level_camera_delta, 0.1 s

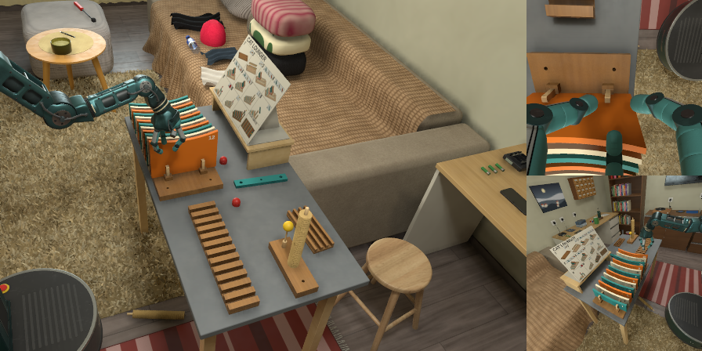R -222 1025 1267, -1 100 0, -99 -1 10, 41, tips 0 -29 153, 25 14 153, -26 15 152. Base. Camera 2014, 8 66 75, 99 -11 0

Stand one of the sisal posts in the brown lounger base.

R500500499501459499492t500505500i496498500m504498500
